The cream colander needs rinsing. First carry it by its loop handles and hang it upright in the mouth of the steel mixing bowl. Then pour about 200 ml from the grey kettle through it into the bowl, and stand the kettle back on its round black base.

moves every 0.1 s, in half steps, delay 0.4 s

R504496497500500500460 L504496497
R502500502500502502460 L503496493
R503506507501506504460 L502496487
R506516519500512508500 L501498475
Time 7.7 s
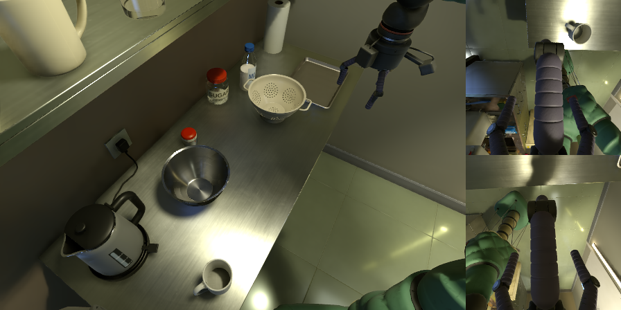C555 R582608373500600500504500600102e616518297 L477609241500600500504500600102e548535191

R506528533500518512500 L503498461
R507540548501526516460 L502498445
R507550558502532520460 L501496433
R508556566501536524461 L499496429
R509558568501536526500 L501496431
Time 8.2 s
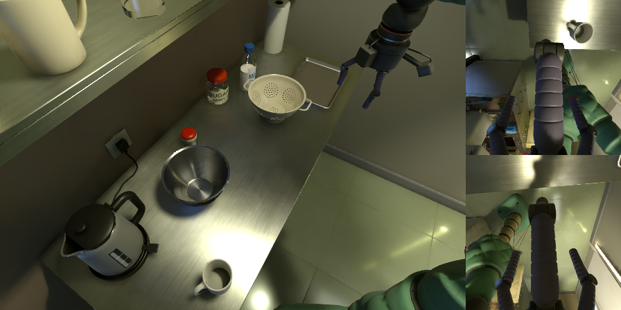C555 R582610375497600500508501600090e615518298 L476609239500600500504500600102e548534190

R509558570503538526500 L501498443
R509558571503538524500 L502496459
R509558571503538524500 L501496475
R509558571501538524500 L502496487
R509558571501538526500
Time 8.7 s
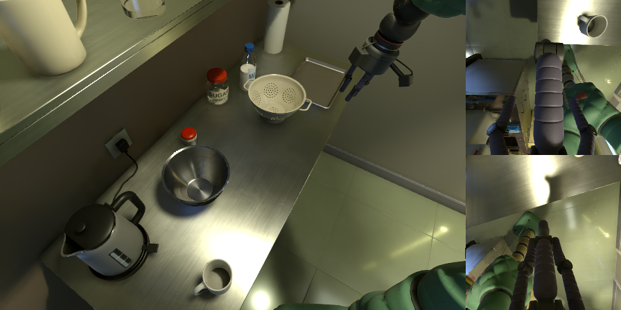C555 R584622389481598502532504595023e612523309 L476609225500600500504500600102e550532182

R509558571503538526500
R509556570503538526500
R509556570503538524500
R509558570503538524500
R507560568503536524500
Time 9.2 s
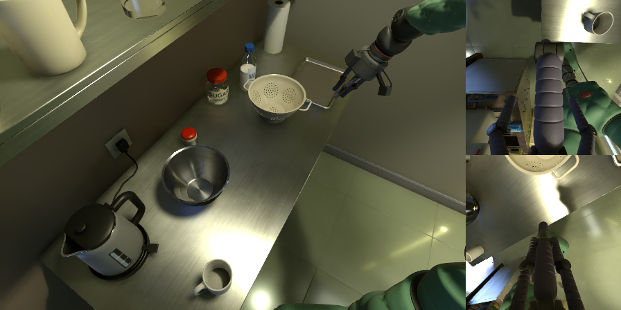C555 R585636405465593510556512582024e612532323 L476609221500600500504500600102e551531179

R500564563502532522500
R490568555501526518500
R482568544502518512500
R475566531501510508500
R477554521
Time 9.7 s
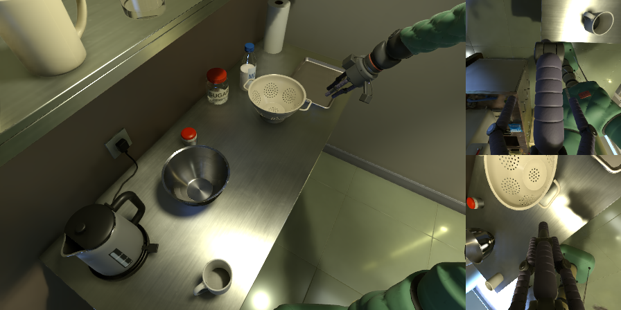C555 R587650421453586522574523564024e614544336 L476609221500600500504500600102e551531179

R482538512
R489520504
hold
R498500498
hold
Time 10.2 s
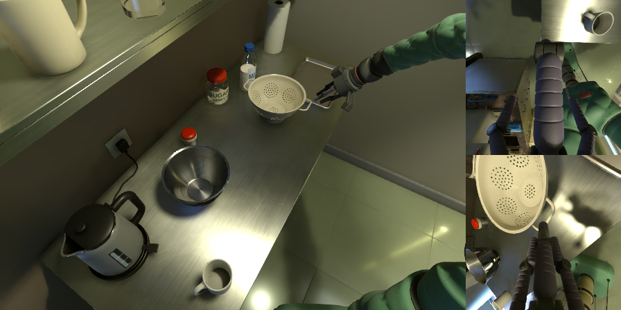C555 R583664430450582528578529555024e614557345 L476609221500600500504500600102e551531179

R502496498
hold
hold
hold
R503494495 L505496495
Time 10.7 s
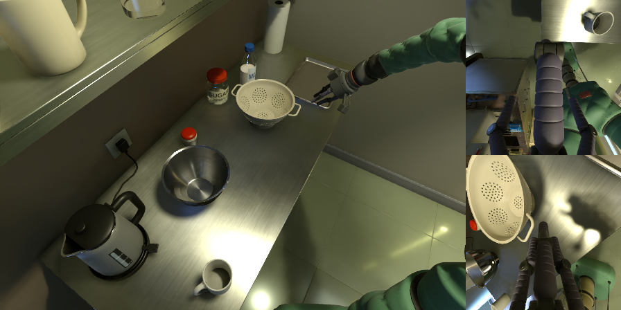C555 R581667430450582528578529556024e613559347 L476609221500600500504500600102e551531179

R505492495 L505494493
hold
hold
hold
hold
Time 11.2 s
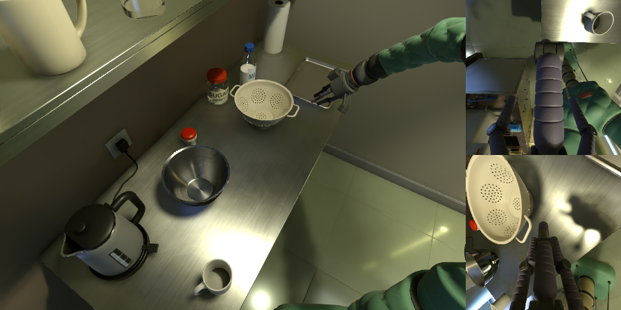C555 R581666430450582528578529556024e613559347 L476609221500600500504500600102e551531179

R493496493
R483496487
R467496478500498500500
R458498471
R449498467500496500500
R447498467500496500500
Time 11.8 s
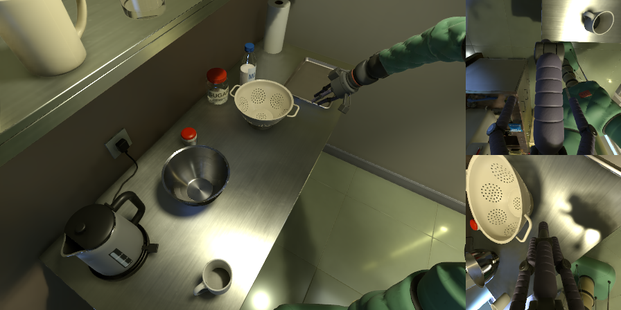C555 R581666430450582528578529556024e613559346 L476608221500600500504500600102e552531179

R456498474500496500500
R470498479
R485498487
R495496493
hold
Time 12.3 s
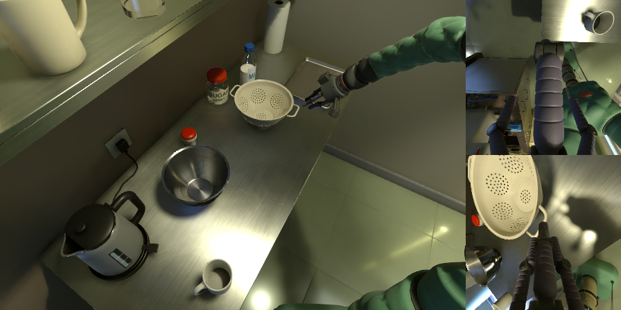C555 R571666424449582527577529557024e610556344 L476608221500600500504500600102e552531179

hold
R500502500
R496508501
R493518503
R487524507
R485530507
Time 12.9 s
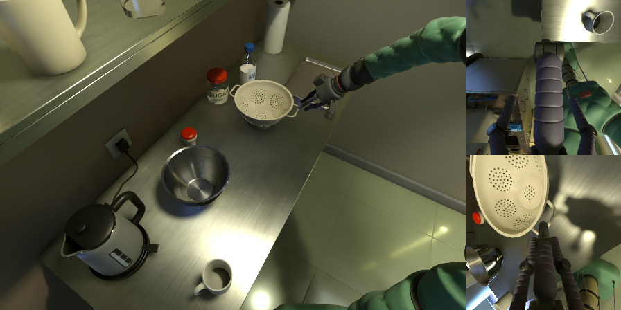C555 R568666422449582526576529558024e608556343 L476608221500600500504500600102e552531179

R483532507
R481530508
R481528508
R483526507
R487524507
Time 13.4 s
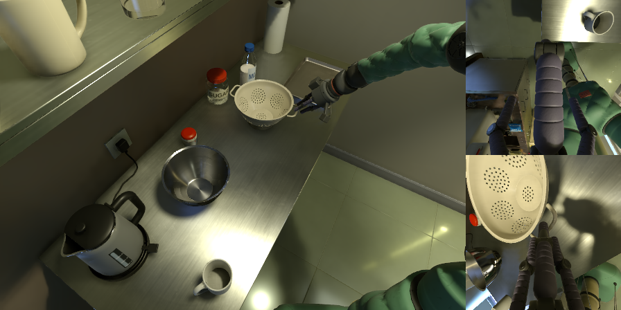C555 R565672424449582526576529558024e607560346 L476608221500600500504500600102e552531179

R489518504
R492510501
hold
R498502498
L502498500
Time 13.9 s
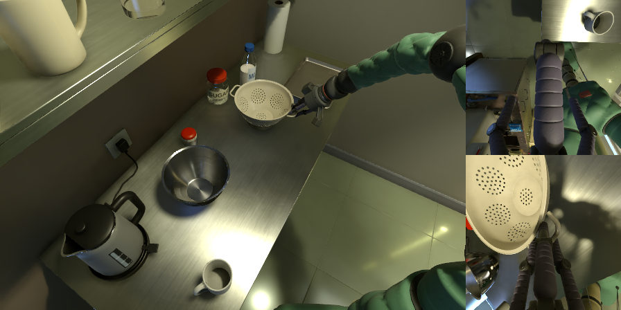C555 R561679426449582526576529558023e605566349 L476608221500600500504500600102e552531179

hold
hold
R498500498500498500476
R496502499
R496504499
R496504499
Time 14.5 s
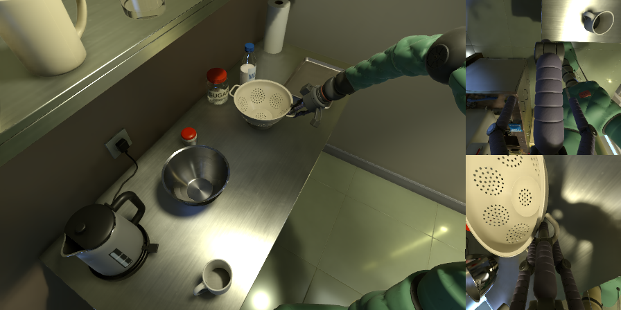C555 R560680426449582527576529558023e604568350 L476608221500600500504500600102e552531179

hold
R500496500
R502488500 L503496495
R502476498
R499456494
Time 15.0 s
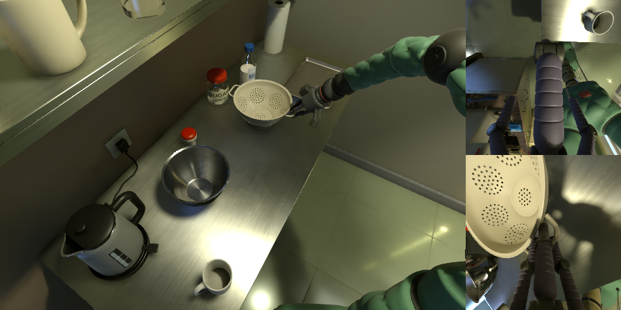C555 R559681426449582526576529558014e604568350 L476608221500600500504500600102e552531179

R496436489502498502500
R483418477503496504500
R473404462503492506500
R458404441501488504500
R445406427501484504500
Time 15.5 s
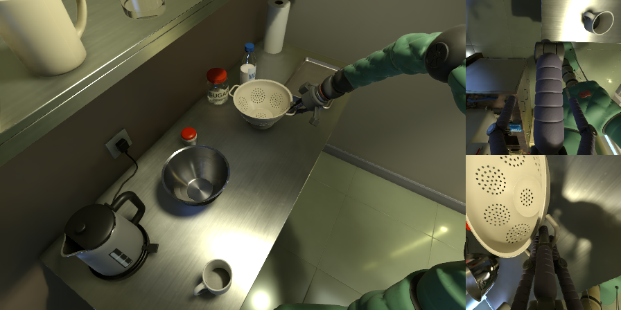C555 R559678426450583525576528558011e603567349 L476608221500600500504500600102e552531179

R438410418501482504500
R435412415503480504500
R435412415501480504500
R435412413501480506500
R432418411501480506500
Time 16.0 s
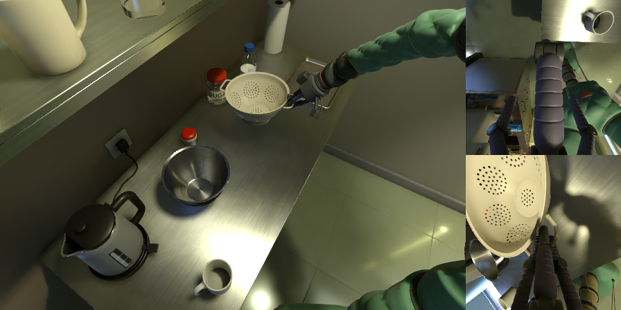C555 R551659416448583522572528564011e602552341 L476608221500600500504500600102e552531179

R430426408501480506500
R427440404501480504500
R424454400501480504500
R421470397501480504500
R419482393499480506500
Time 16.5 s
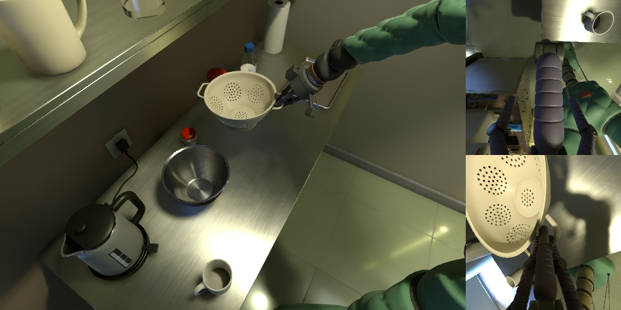C555 R536642397446583514561528574011e601538328 L476608221500600500504500600102e552531179

R418490391499480506500
R419494393499482506500
R426496402501482504500
R437494414501484504500
R453494436499488504500
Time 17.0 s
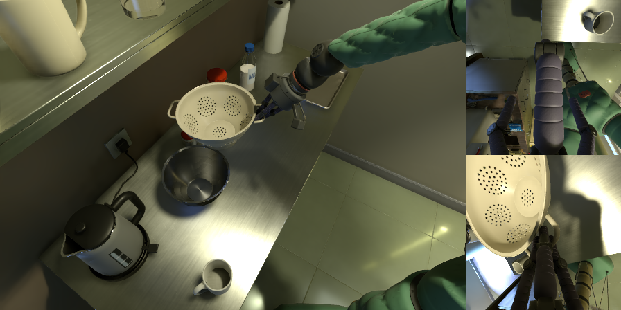C555 R518636375444583506550528582011e600532320 L476608221500600500504500600102e552531179

R469492457499492504500
R485492476
hold
hold
R502492498501500506500
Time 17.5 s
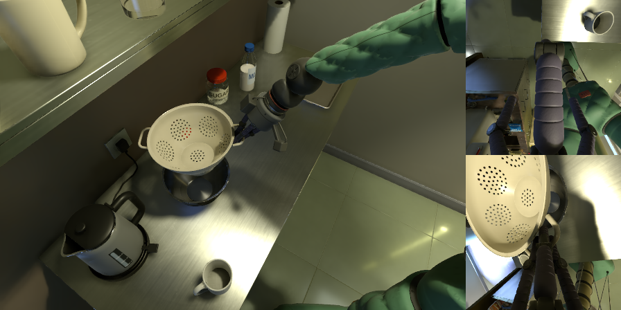C555 R504636358444583500540528587011e595532317 L476608221500600500504500600102e552531179

hold
R502492498501500506500
R502492498499500506500
hold
hold
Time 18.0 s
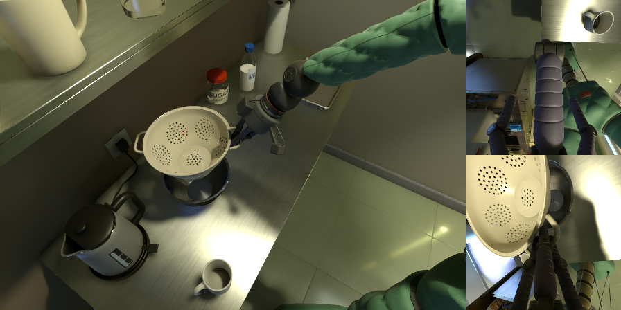C555 R502636355444583498539528588011e594532317 L476608221500600500504500600102e552530179

hold
hold
hold
hold
R500492498
hold
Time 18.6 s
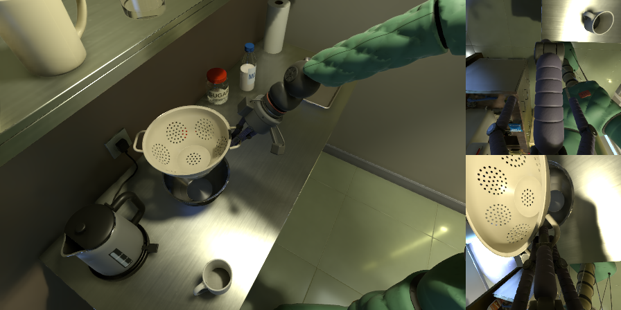C555 R502636355443582498538529588011e594532317 L476608221500600500504500600102e552530179

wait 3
R503504495501500506500
R503520495500500508500
R505548495500498510500
R507572497500498510500
R507592497500498508500
R507600497499500506500
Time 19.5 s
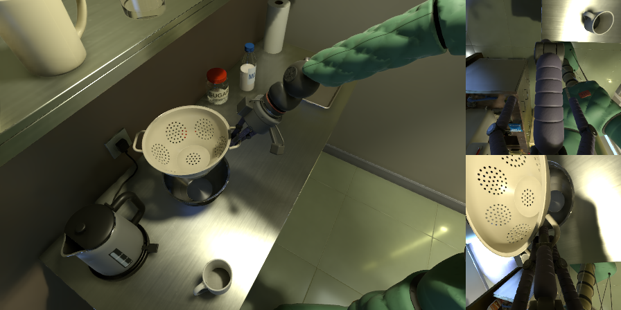C555 R502637355442582498538529588011e594532317 L476608221500600500504500600102e552530179

R506592497
R504580497
R502558498
R501542496e479534520
R504528497e487526515
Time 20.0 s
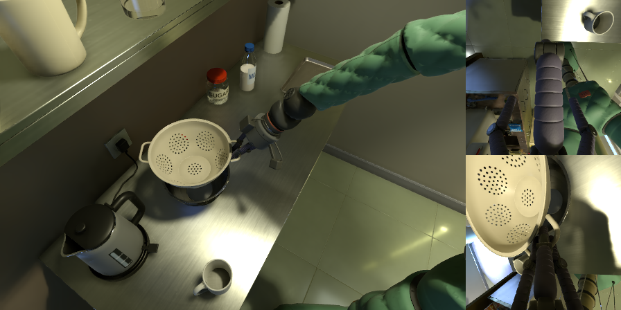C555 R502653355439579497536531588011e590542321 L476608221500600500504500600102e552531179

R504520499e490522512
R504514499e495522505
R502506498e496516503
Re496510503
hold
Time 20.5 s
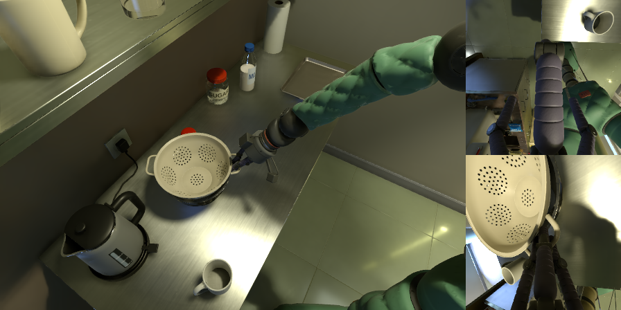C555 R503668355439579497536531588011e585551325 L476608221500600500504500600102e552530179

hold
hold
R502498498500500500512
hold
hold
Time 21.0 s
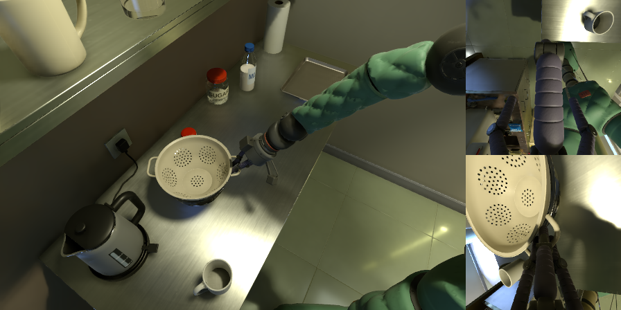C555 R503671355438579497536531588011e585553326 L476608221500600500504500600102e552530179

hold
hold
hold
R504494497500498500500
R504494497501498496500
R506494497502500489500
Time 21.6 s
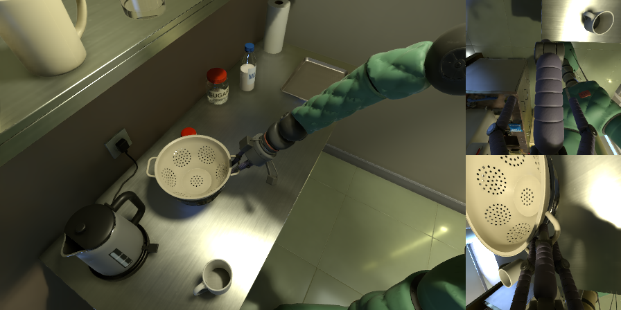C555 R503671355438579497536531588023e585553326 L476608221500600500504500600102e552531179

R507492497501500482500
R512490498501500475500
R516480499501500473500
R520470498502500477500
R526458499501500485500
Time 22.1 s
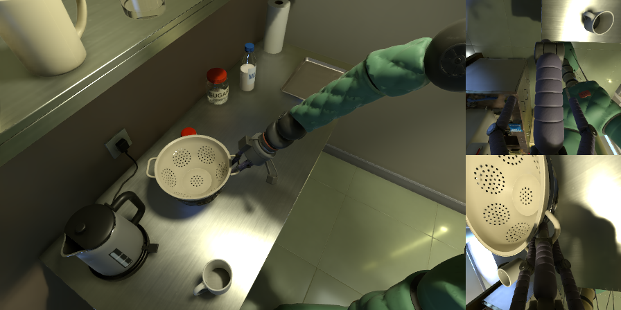C555 R503671355442581497537529588023e584552327 L476608221500600500504500600102e552530179

R528450499500500492500
R526456499
R518466501
R512482498
R504490499
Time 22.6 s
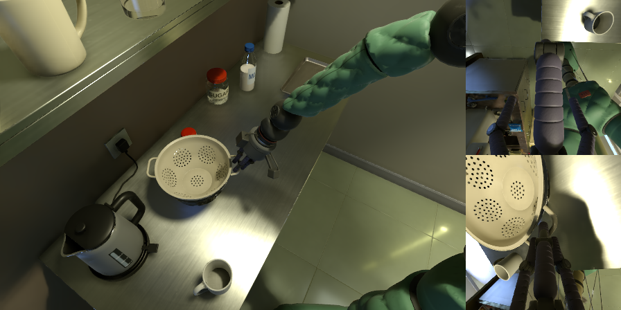C555 R506666355455589498541523588023e581543329 L476608221500600500504500600102e552530179

hold
hold
hold
hold
hold
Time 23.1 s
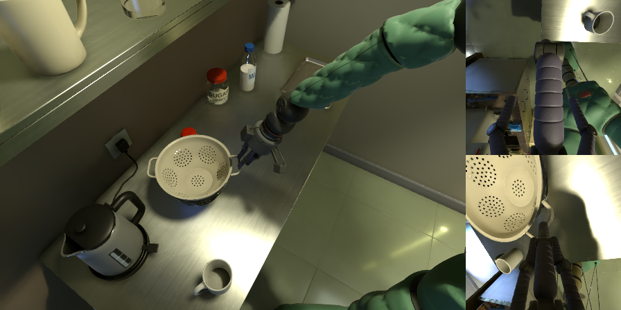C555 R509661355456590498541522588023e585539327 L476608221500600500504500600102e552531179

hold
R504498499
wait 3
R499488496504498501526
R495480493509498504500
R488466490516494509500
R481454485523492512500
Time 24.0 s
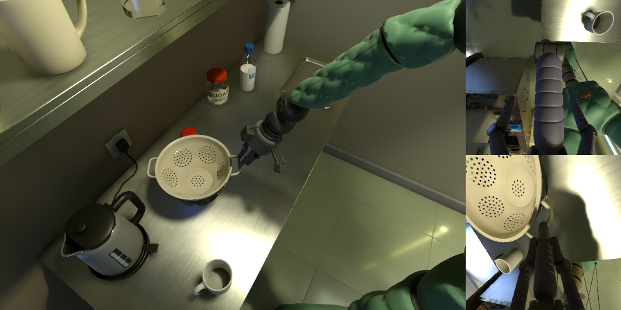C555 R509661355456590497541522588023e585539327 L476608221500600500504500600102e552530179

R472444479531488514500
R462440473536486518500
R451446465538482517500
R442454460538480517500
R430468452539480513500
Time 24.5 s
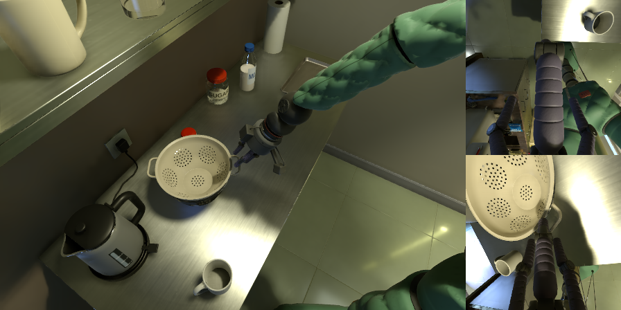C555 R506655354452587505537515592043e587536324 L476608221500600500504500600102e552530179

R421478446539480513500
R415488439541478511500
R411492438540478509500
R410496436542480508500
R410498436542482506500
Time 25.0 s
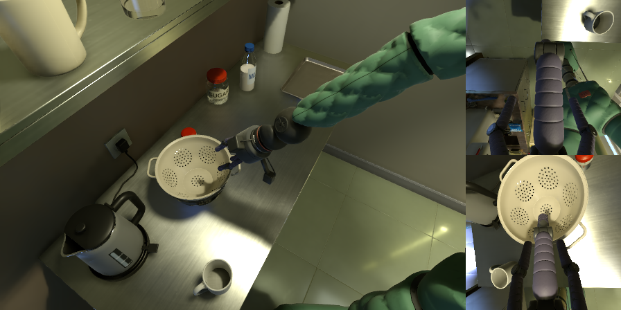C555 R494646346440577522523491597049e588534316 L476608221500600500504500600102e552531179

R410508436544484504500
R411514438544486504500
R413526439545490502500
R415532441545492500500
R417536440547496499500
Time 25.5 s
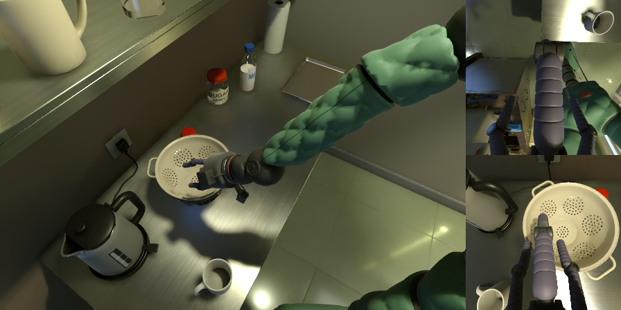C555 R474646333432565534510462592049e574538313 L476608221500600500504500600102e552530179

R418538444544498498500
R422544456540500498500
R427548471535500500500
R439552489524500499500
R452550503516500501500
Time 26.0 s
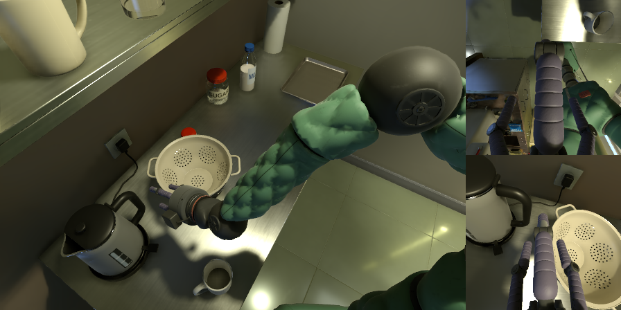C555 R454652320430551549504433574049e552550305 L476608221500600500504500600102e552530179

R466540513
R480528514
R490512510
hold
hold
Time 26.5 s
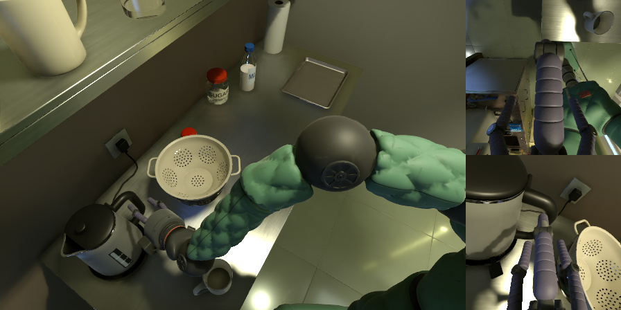C555 R439664316430540559503419558049e535569296 L476608221500600500504500600102e552530179

hold
R498500502
R495504507
R487510515
R480514522
R472518526
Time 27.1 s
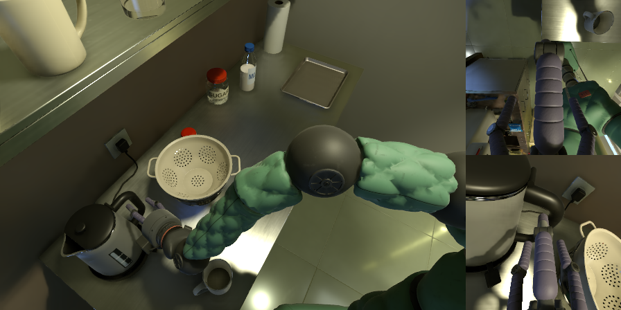C555 R437667318430540559503419558049e533574296 L476608221500600500504500600102e552530179

R469518528
R467516529
R470514526
R477512521
R486504513
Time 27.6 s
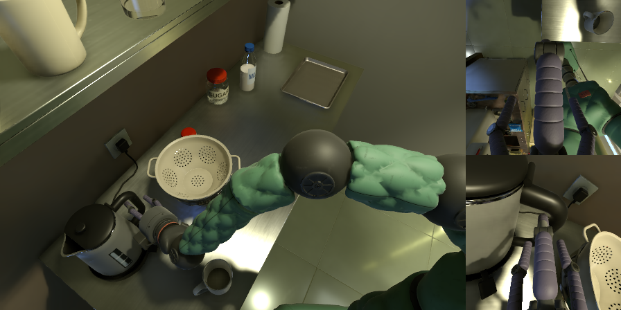C555 R434669321430540560503419558049e531578298 L476608221500600500504500600102e552530179

R495500505
R500498500
hold
hold
R502490500500502500460
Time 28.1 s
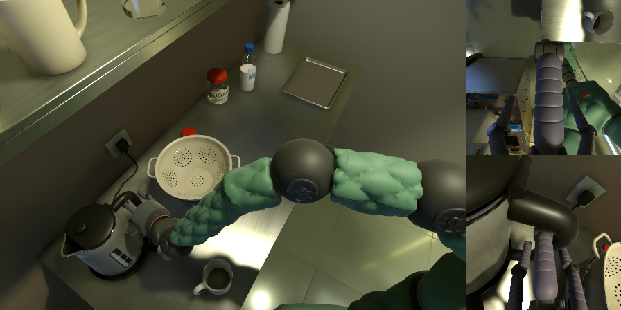C555 R427674327430540560503419558049e529585299 L476608221500600500504500600102e552530179

R502484500500502500460
R502480500500500500460
R502476502
hold
R504482499498500502460
R504482497
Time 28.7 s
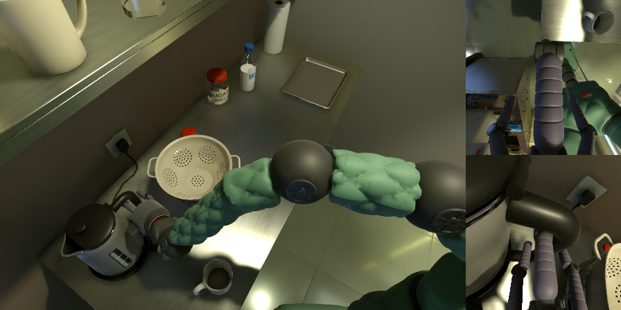C555 R427674327431540560503419558049e529585299 L476608221500600500504500600102e552530179

R504470497
R504448497
R502426498
R502412498
R502412498
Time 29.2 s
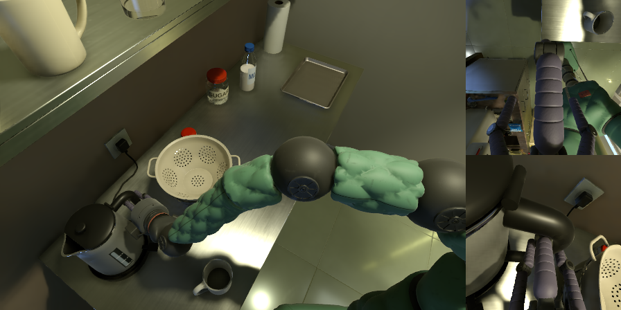C555 R427672328431540560503419558034e530583299 L476608221500600500504500600102e552530179

R504430497
R501450496
R501468496
hold
hold
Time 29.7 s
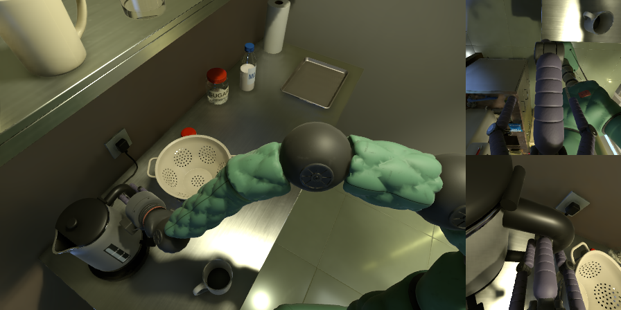C555 R427660328431540560501417556033e532574299 L476608221500600500504500600102e552530179

hold
hold
hold
hold
hold
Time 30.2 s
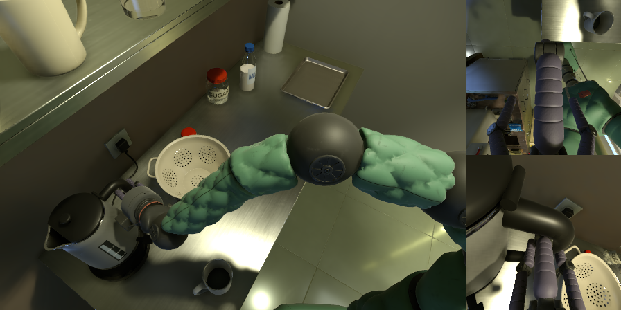C555 R427655328431540561501417556033e534570299 L476608221500600500504500600102e552530179

hold
hold
hold
hold
hold
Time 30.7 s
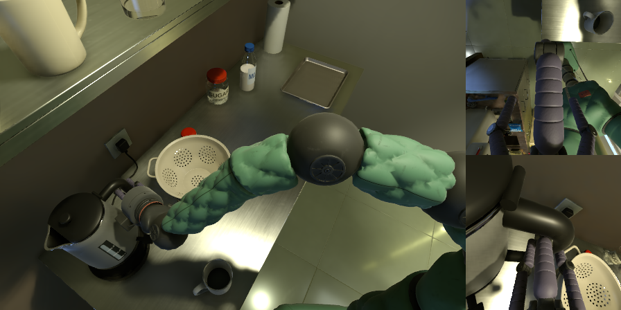C555 R427655328431540561501417556033e534570299 L476608221500600500504500600102e552530179

hold
hold
hold
hold
hold
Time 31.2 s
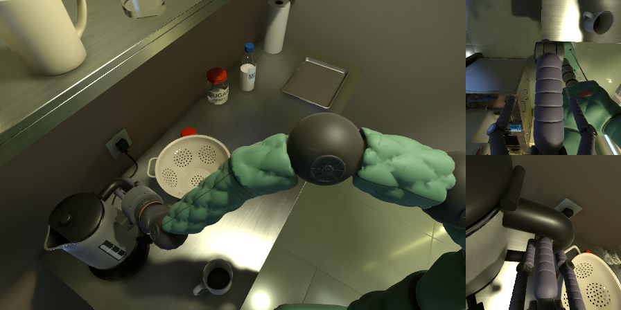C555 R427655328431540561501417556033e534570299 L476608221500600500504500600102e552530179

hold
hold
hold
hold
hold
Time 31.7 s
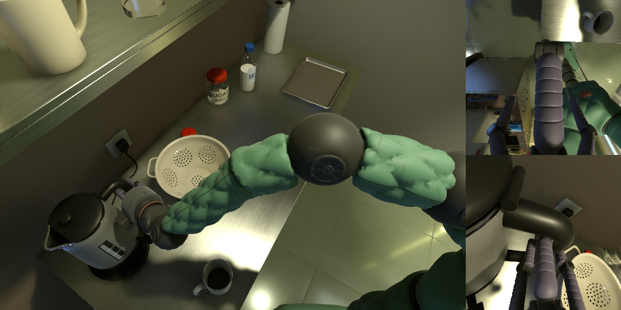C555 R427655328431540561501417556033e534570299 L476608221500600500504500600102e552530179

hold
hold
hold
hold
hold
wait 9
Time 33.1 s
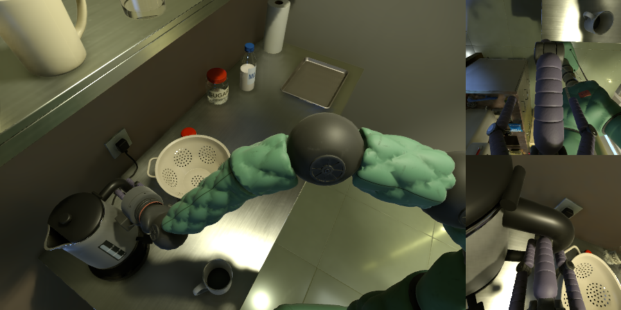C555 R427655328431540561501417556033e534570299 L476608221500600500504500600102e552530179

hold
hold
hold
hold
hold
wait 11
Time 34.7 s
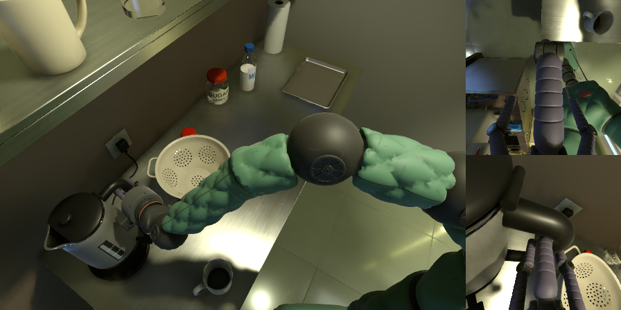C555 R427655328431540561501417556033e534570299 L476608221500600500504500600102e552530179

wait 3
R502480502
R501470506495500505500
R499448516497498505500
R497430525498496502500
R495406536500494502500
R494388544502494502500
R495374548503494504500
R495368550504492501500
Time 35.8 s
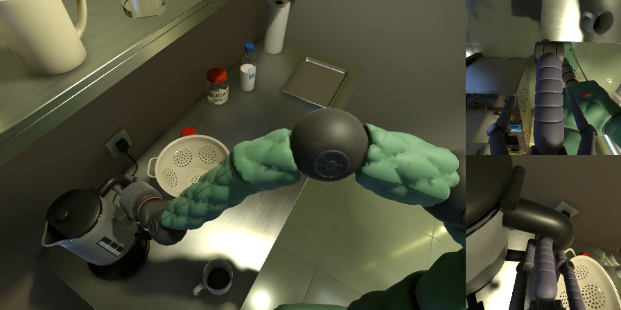C555 R426651330431539561500416554033e535569300 L476608221500600500504500600102e552530179

R499366551504492501500
R504368554506492501500
R511374559506492501500
R519384568506492501500
R531402580506490501500
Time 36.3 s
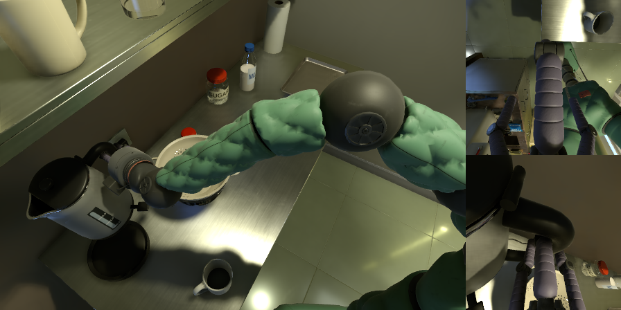C555 R424627340429537559494413548033e542558304 L476608221500600500504500600102e552530179

R544422591506490501500
R554444600506490501500
R563462606508492499500
R570474609508492499500
R576484610508492499500
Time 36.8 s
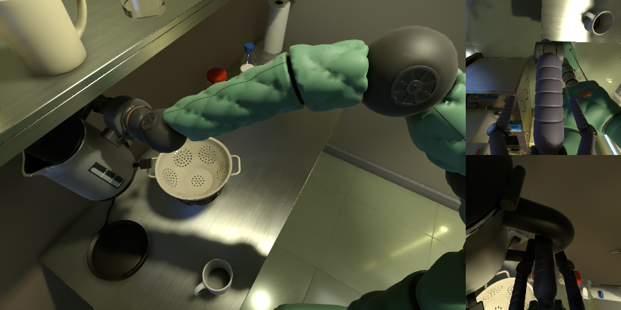C555 R427604356425534557488409539033e552547309 L476608221500600500504500600102e552530179

R579488607506492499500
R583490604506494499500
R581490597506494499500
R578492587504494499500
R576498579504494499500
